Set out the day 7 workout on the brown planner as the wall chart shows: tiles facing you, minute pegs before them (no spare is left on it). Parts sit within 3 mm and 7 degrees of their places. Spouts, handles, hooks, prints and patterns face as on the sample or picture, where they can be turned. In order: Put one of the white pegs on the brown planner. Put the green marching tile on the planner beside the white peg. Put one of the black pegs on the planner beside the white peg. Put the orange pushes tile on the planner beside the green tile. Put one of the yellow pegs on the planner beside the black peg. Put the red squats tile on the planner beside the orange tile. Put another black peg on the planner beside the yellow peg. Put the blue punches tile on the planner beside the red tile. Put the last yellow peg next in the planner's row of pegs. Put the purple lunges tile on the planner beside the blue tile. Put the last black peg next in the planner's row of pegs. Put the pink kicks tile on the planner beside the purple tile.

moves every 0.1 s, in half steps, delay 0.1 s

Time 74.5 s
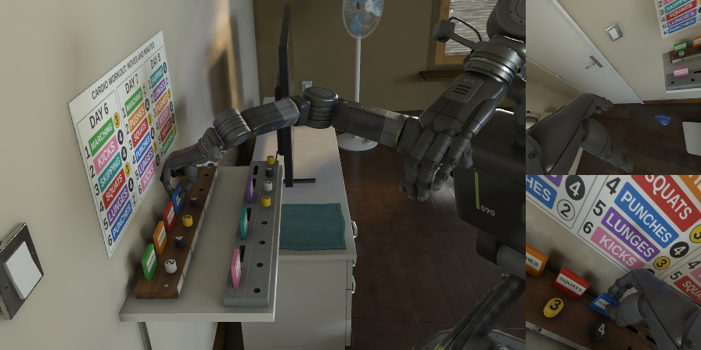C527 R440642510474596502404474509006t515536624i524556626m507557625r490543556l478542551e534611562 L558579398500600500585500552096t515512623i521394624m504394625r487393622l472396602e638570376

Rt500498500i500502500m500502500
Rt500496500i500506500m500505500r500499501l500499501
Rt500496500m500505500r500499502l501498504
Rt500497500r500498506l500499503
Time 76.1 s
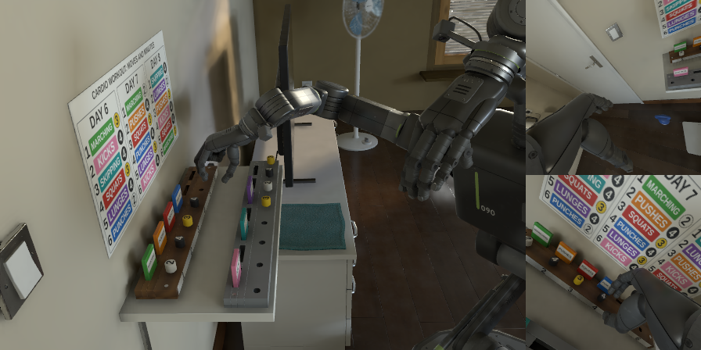C527 R468632508473596499404473498032t515523624i523570625m506571625r490540566l479539559e542611575 L558579398500600500585500552096t515512623i521394624m504394625r487393622l472396602e638570376

R613498489500490497500
R609502491500490497500
R592526494501492499500
R566550494501494499500
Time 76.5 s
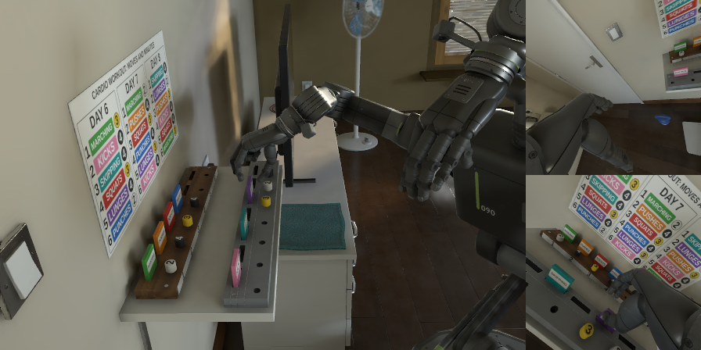C527 R489633506473596497404473492032t515523624i523571625m506571625r490540566l479539560e548614582 L558579398500600500585500552096t515512623i521394624m504394625r487393622l472396602e638570376

R537558496
R513548498
R503526500
R503508500
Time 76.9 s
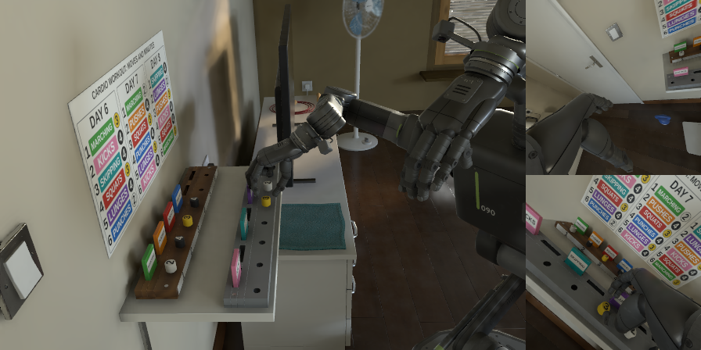C527 R495643506474596498404474490032t515523624i523571625m506571625r490540566l479539560e550618585 L558579398500600500585500552096t515512623i521394624m504394625r487393622l472396602e638570376

hold
hold
hold
R501508499
R501518499t500502500i500497500m500498500
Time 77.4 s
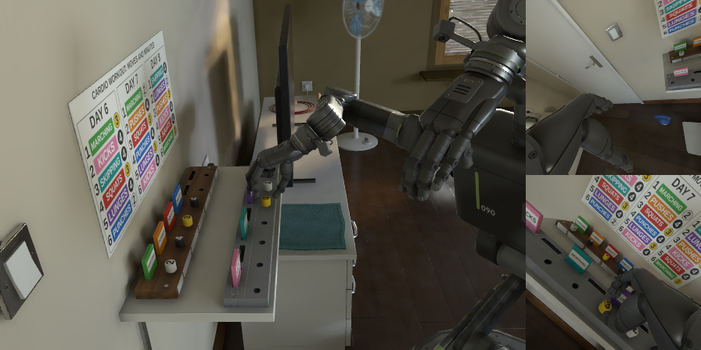C527 R495644506474596497404474490032t515523624i523571625m506571625r490540566l479539560e550619585 L558579398500600500585500552096t515512623i521394624m504394625r487393622l472396602e638570376

R501520499t500504500i500495500m500496500
R503514500m500496500
Rt500503500i500495500m500496500
Rt500503500i500495500m500496500
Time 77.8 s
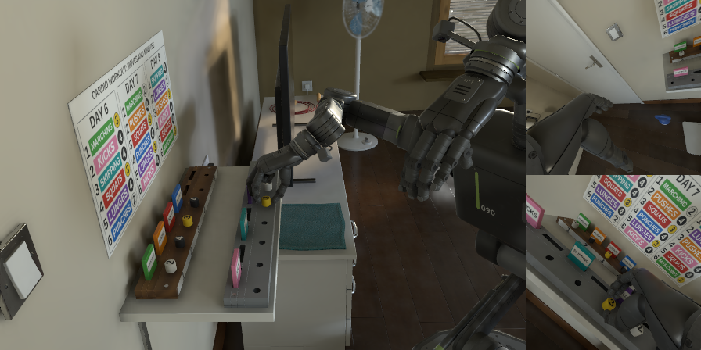C527 R495647506474596497404474490026t515526624i523566625m506568625r490540566l479539560e551620586 L558579398500600500585500552096t515512623i521394624m504394625r487393622l472396602e638570376

Ri500495500m500496500
Rt500503500i500495500m500496500
Rt500503500i500495500m500496500
R501494499t500499500i500499500m500496500
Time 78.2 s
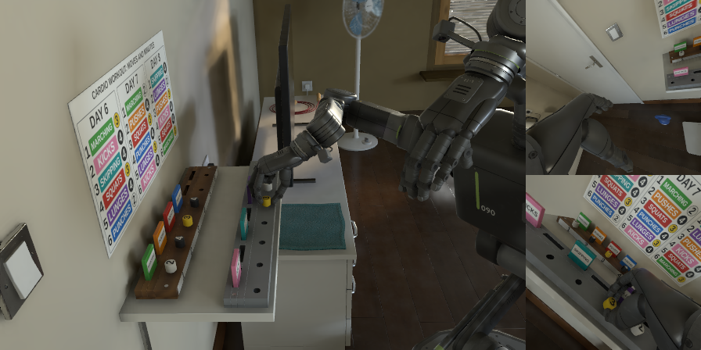C527 R495648506474596497404474490018t515529624i524561626m506563625r490540566l479539560e551620586 L558579398500600500585500552096t515512623i521394624m504394625r487393622l472396602e638570376

R501478499t500501500i500498499m501500500
R503458500t501509498i499495498m500497499r500500499l500501499
R504432498t502518495i499492497m500495497r500500497l501500497
R499416501t502516496e494472489
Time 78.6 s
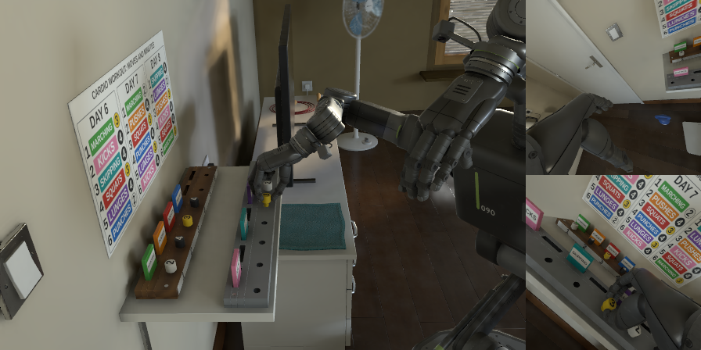C527 R495644506474596497404474490017t515528624i524559625m507561625r490540566l478539560e550619585 L558579398500600500585500552096t515512623i521394624m504394625r487393622l472396602e638570376

R479418513502500507500t502515495i499492497m499493497r500500497l501501497e500474494
R455434529503500511500i498491498r500500497l501501497
R430464544503498514500t502515495r500500497
R412488554503498514500t501516495i498491497r500500497l500500498
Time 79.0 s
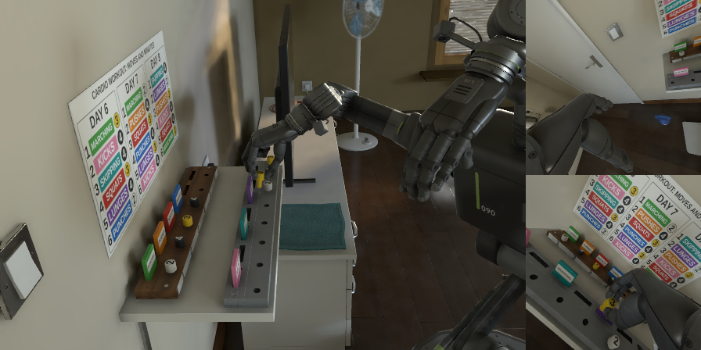C527 R491630508470595498405470489014t515531624i524559625m506560625r490540562l479540556e550615584 L558579398500600500585500552096t515512623i521394624m504394625r487393622l472396602e638570376

R405504559505500513500t502518494i498490496m500493497r500500497l500500498
R404506560505500513500t502520494i498489496m500492497l500500498
R406506557503498514500t503520493r500501497l500501498
R409510557503498514500l500501498
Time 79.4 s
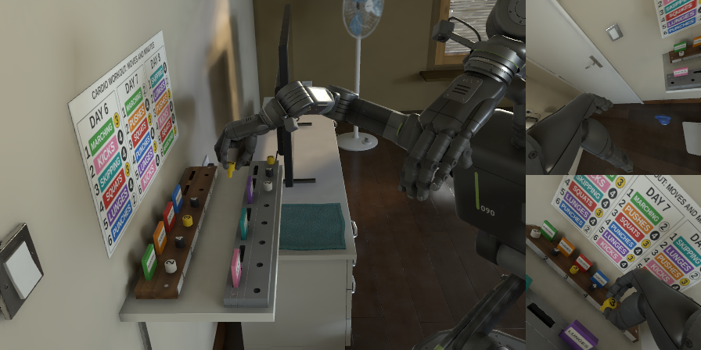C527 R472629519463593500408463488014t515531624i524558625m506560625r490540559l479540553e552618587 L558579398500600500585500552096t515512623i521394624m504394625r487393622l472396602e638570376

R423532548503500511500i498489496
R440554537503500511500
R468560519m500491496r499502499l500501499
R490550507
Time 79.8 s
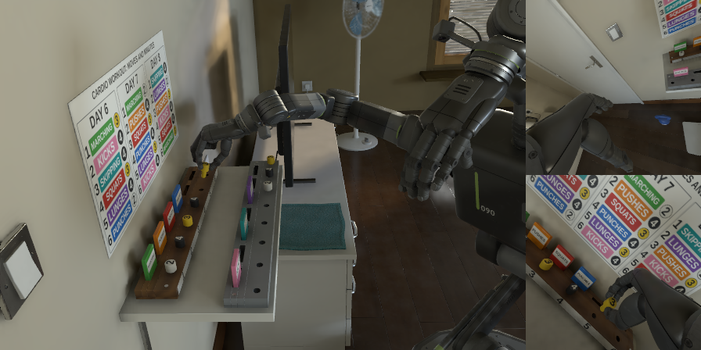C527 R455635530456590502411457486013t515531624i524559626m506561625r490541557l479541551e552621587 L558579398500600500585500552096t515512623i521394624m504394625r487393622l472396602e638570376

R503526500
R504510498
hold
hold
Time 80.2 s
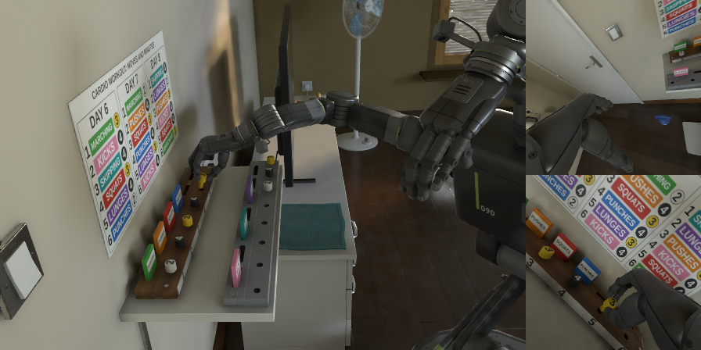C527 R454642531455589502412455486013t515531624i524558626m506560625r490542556l478542551e553623588 L558579398500600500585500552096t515512623i521394624m504394625r487393622l472396602e638570376

hold
R503502500496502502500
R501506501492504503500
R501508501493504502500
R503506500
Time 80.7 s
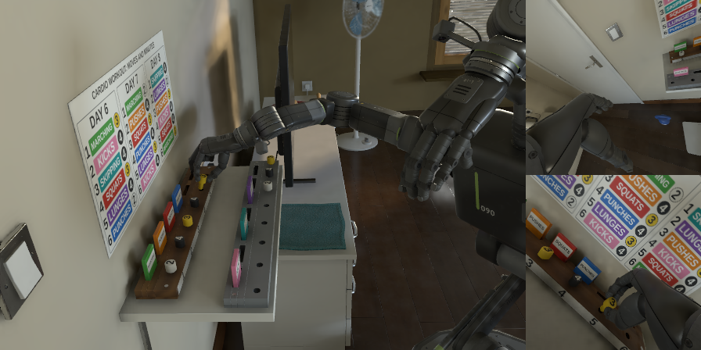C527 R454643531454589501412454488013t515531624i524558626m506560625r490542556l478542551e554623589 L558579398500600500585500552096t515512623i521394624m504394625r487393622l472396602e638570376

R506502500
R507500498
R508500500
R507498498
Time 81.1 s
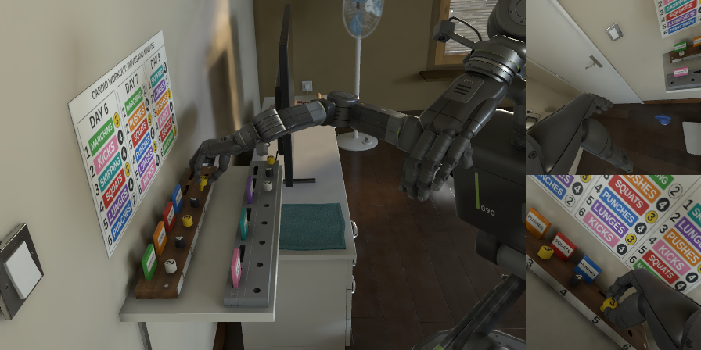C527 R454644531454589500412454490013t515531624i524558626m506560625r490542556l478542551e554624589 L558579398500600500585500552096t515512623i521394624m504394625r487393622l472396602e638570376

R500496500500500489500
R493498502498500476500
R489502500498500468500
R487506499499500469500e471474472
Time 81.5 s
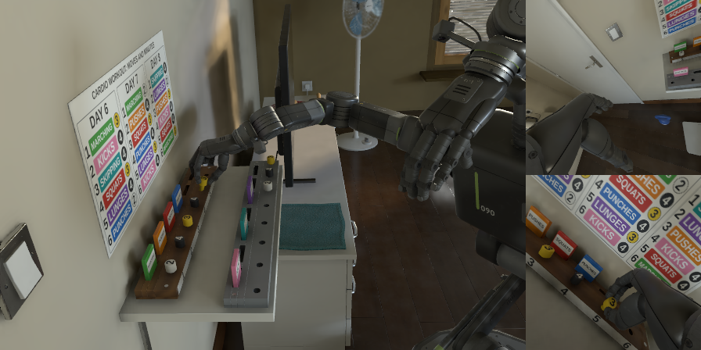C527 R454645531460592499409460490013t515531624i524558626m506560625r490542556l478542551e552623588 L558579398500600500585500552096t515512623i521394624m504394625r487393622l472396602e638570376

R493502499500500480500e480480481
R499498499
hold
hold
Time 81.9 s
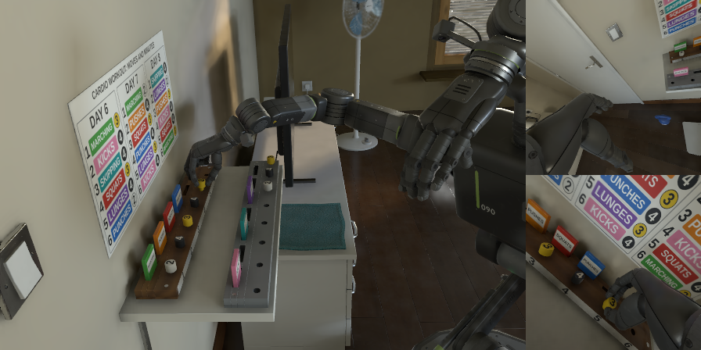C527 R452646531474597498404474490013t515531624i524558626m506560625r490542556l478542551e549619584 L558579398500600500585500552096t515512623i521394624m504394625r487393622l472396602e639570376

R499504499500500492500
R496508499498500484500t502515496i498491497m500494498
R496506499t501505499i499497499m500498499
Rt500499500i500501500m500501500
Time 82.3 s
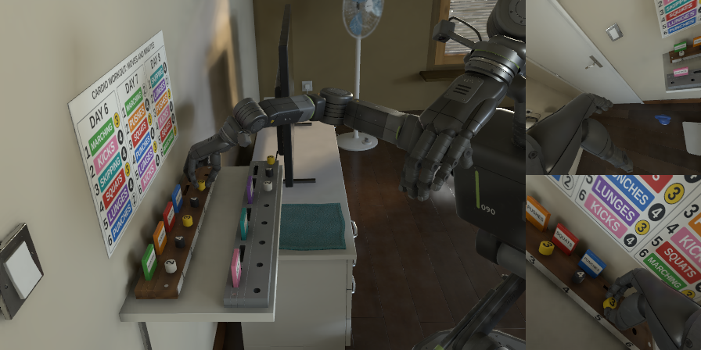C527 R452648531479598498403479490013t515531624i524558626m506560625r490542556l478542551e547618582 L558579398500600500585500552096t515512623i521394624m504394625r487393622l472396602e639570376

Rt500499500i500502500
R503498500500500500500t500499500i500502500m500502500
Rt500498500i500502500m500502500
Rt500495500i500506500m500505500r500499501l500499501
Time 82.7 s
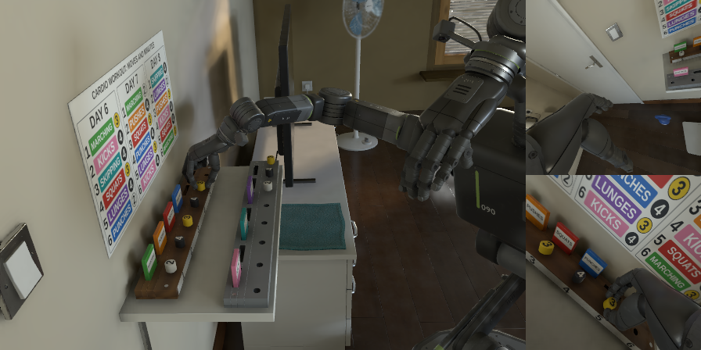C527 R451648531481598497402481490017t515529624i525561626m506562625r490542556l478542551e547618582 L558579398500600500585500552096t515512623i521394624m504394625r487393622l472396602e639570376

Ri500507500m500505500r500497503
R503496500t500498500i499506500r500499506l501498505
Rr500499505l501499503
R503494500t501501500l501499506
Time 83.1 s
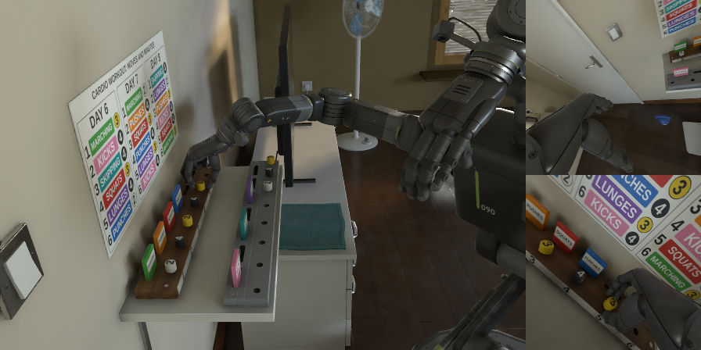C527 R451648531481598497402481490028t514524624i524567626m506567625r490540559l478541552e547618582 L558579398500600500585500552096t515512623i521394624m504394625r487393622l472396602e639570376

R503478500r500500502
R504456498r500500502l500499504
R508428497500502503500r500500502l500500502
R520412491500504506500i500499499r500500503e498476493
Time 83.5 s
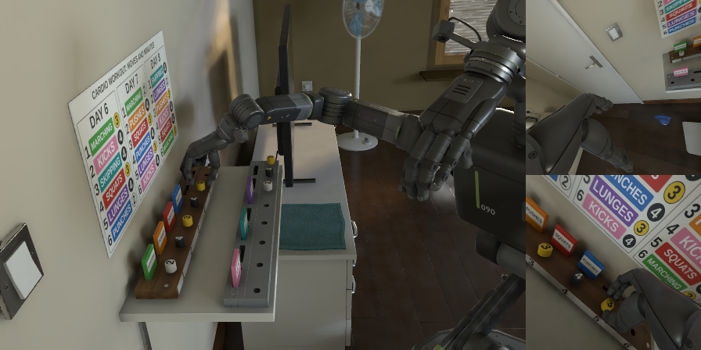C527 R452645531481598497402481490028t515525624i524568626m506568625r490540563l479539558e547617581 L558579398500600500585500552096t515512623i521394624m504394625r487393622l472396602e639570376

R552434478500510508500t500504499i500497499m500498499r500500502
R587464464500514511500t500501500i500499500m500499500
R607492455500514514500t500505500i500497500m500498500
R609496452500514514500t501510498i499495499m500496499r500500497l501500498
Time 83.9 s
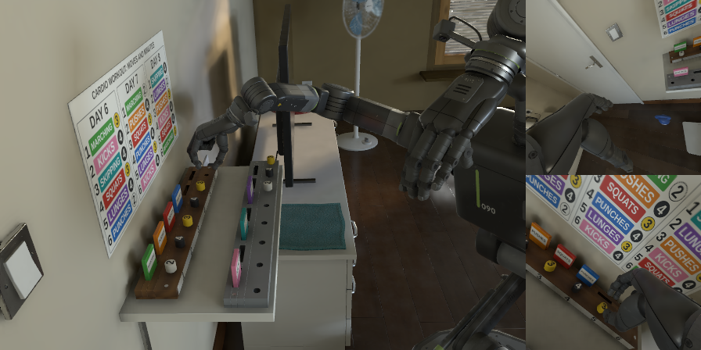C527 R460632527476597499403476496024t515527624i524566625m506567624r490540566l478539559e548615583 L558579398500600500585500552096t515512623i521394624m504394625r487393622l472396602e639569376

R606504452502514513500t500499500i500501500m500501500r500500501l501500500
R598510458500514511500m500502501r500500501
R570522470m500503501
R538532484
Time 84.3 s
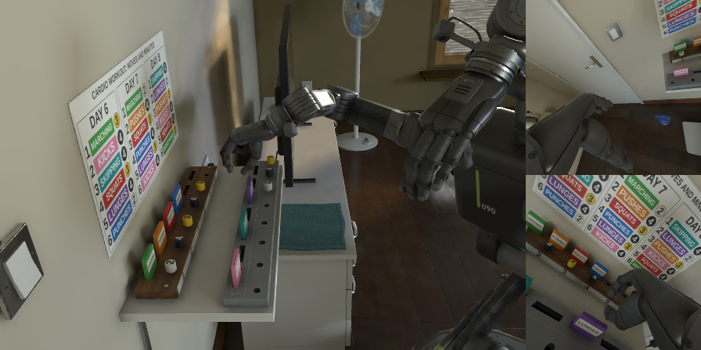C527 R480633518466594502406466505021t516530623i523566625m506566625r490540566l479539559e551618586 L558579398500600500585500552096t515512623i521394624m504394625r487393622l472396602e639569376

R514526494
R506512497500500500500
hold
hold
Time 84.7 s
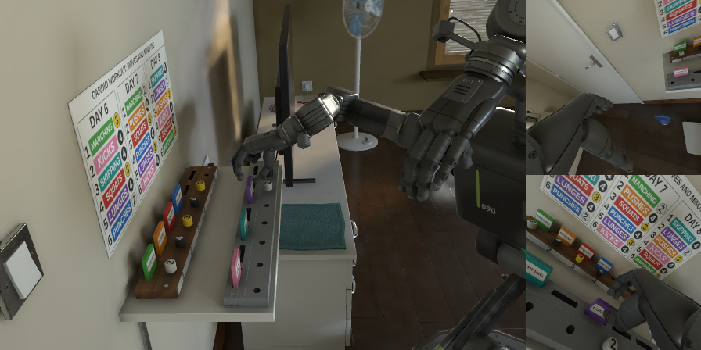C527 R485638516466594502406465507025t515527624i524567625m506567625r490540566l479539559e551619586 L558579398500600500585500552096t515512623i521394624m504394625r487393622l472396602e639569376

R503496500
R503504500
R503516500
R503524500500502500500t500504500i500496500m500495500
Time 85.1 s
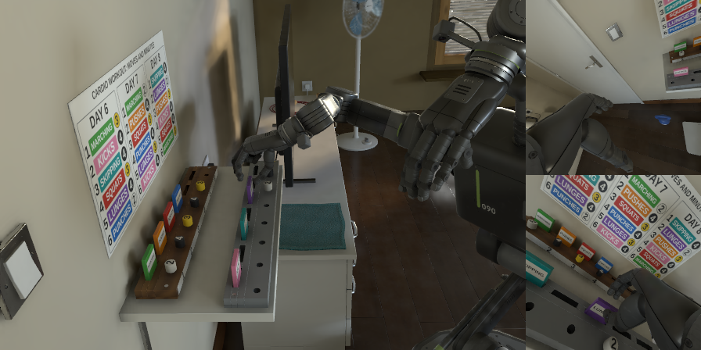C527 R485638516465594502406465507025t515527624i524567625m506567625r490540566l479539559e551619586 L558579398500600500585500552096t515512623i521394624m504394625r487393622l472396602e639569376

R503520500
R503512500i500495500m500495500
Rt500503500i500495500m500495500
Ri500495500m500495500
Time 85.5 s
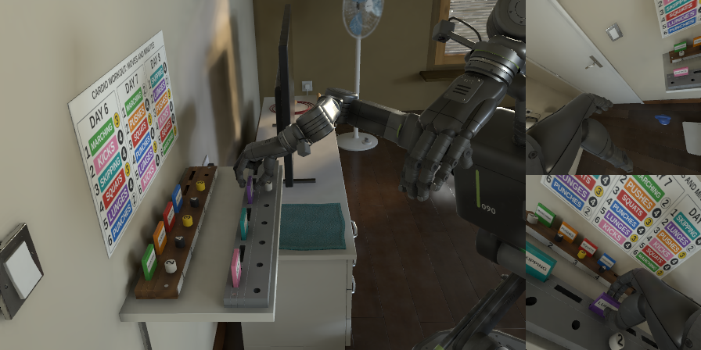C527 R485643516466594502406466508018t515530624i524563625m506563625r490540566l479539559e552620587 L558579398500600500585500552096t515512623i521394624m504394625r487393622l472396602e639569376

Rt500503500i500495500m500495500
Ri500495500m500495500
Rt500503500i500495500m500495500
R501486499t500503501i500495500m500495500
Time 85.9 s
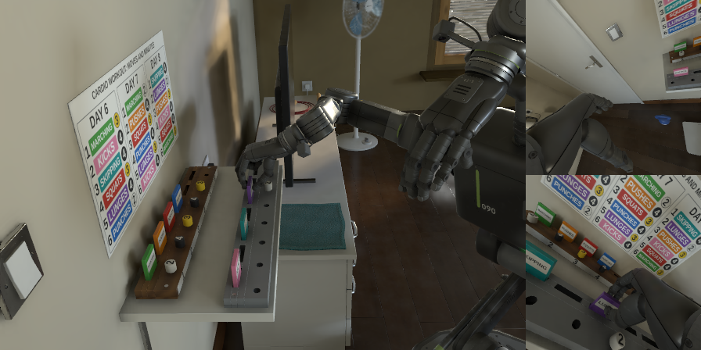C527 R485643516466594502406466507009t515533624i524557625m506557625r490540566l479539559e552620587 L558579398500600500585500552096t515512623i521394624m504394625r487393622l472396602e639569376

R501468499t500499501i500494500m500499500
R500442500t500507498i499497499m499497498r500500499
R496418502t501516494i498494497m499494496r500500497l500500498
R475418509502500504500t502524491i498493496m499491495
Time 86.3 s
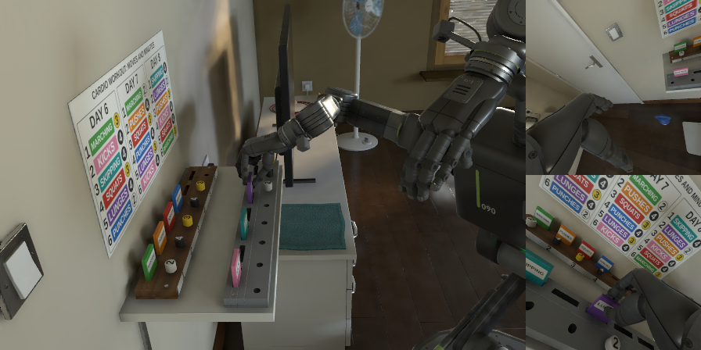C527 R485638516466594502406466507007t515532625i524553626m506555626r490540566l479539559e551619586 L558579398500600500585500552096t515512623i521394624m504394625r487393622l472396602e639569376

R441440521506502508500t503521492i498492496r500500497l500500497
R413470533507502513500t502521492i498490496m499490496r500500497
R399488536507502513500l501501498
R396496539506502511500r500500497l501501498
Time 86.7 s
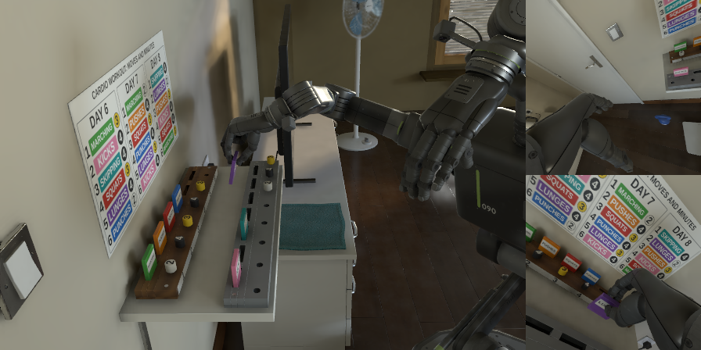C527 R474626520462592505408461507004t515535624i523554625m506554625r490540562l479540556e549616583 L558579398500600500585500552096t515512623i521394624m504394625r487393622l472396602e639569376

R395498538506502511500e487494482
R403512535506502511500r500501497l500500498e485494483
R416534530504502510500e488500486
R444550521r500501497l500500498
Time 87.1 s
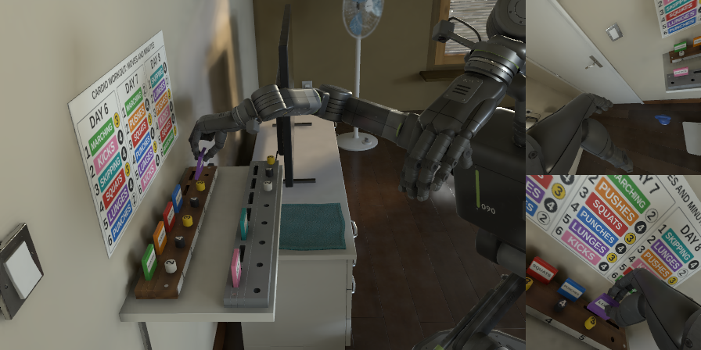C527 R453626528456589510411455507004t515535624i523554625m505553625r490540560l479540554e546615580 L558579398500600500585500552096t515512623i521394624m504394625r487393622l472396602e639569376

R473554510502500504500
R496538502
R503520500500500503500r500501499l500501499
hold
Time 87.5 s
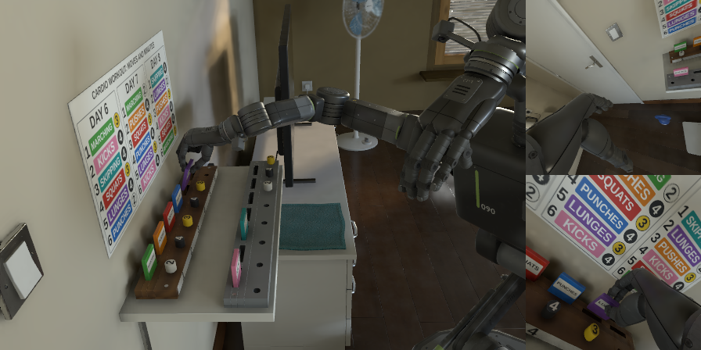C527 R445636531454588511412453506004t515535624i523554625m505553625r490541557l479541552e545617580 L558579398500600500585500552096t515512623i521394624m504394625r487393622l472396602e639569376

hold
Rr499502499l500501499
hold
R501500499503496497500
R500504497507494496500
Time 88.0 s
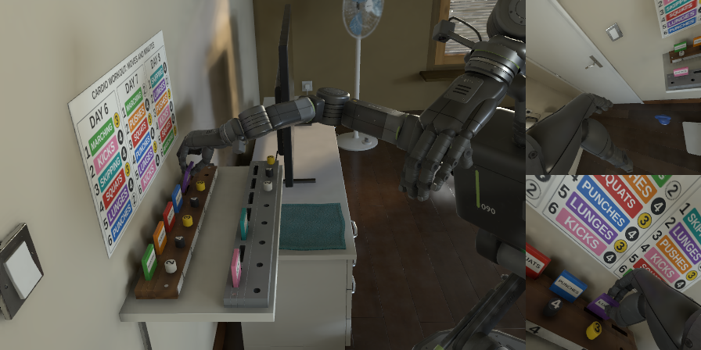C527 R445637531453588511412452507004t515535624i523554625m505553625r490543556l478542551e545617580 L558579398500600500585500552096t515512623i521394624m504394625r487393622l472396602e639569376

R500506497507496496500
R501504496
R506502497
R507498496
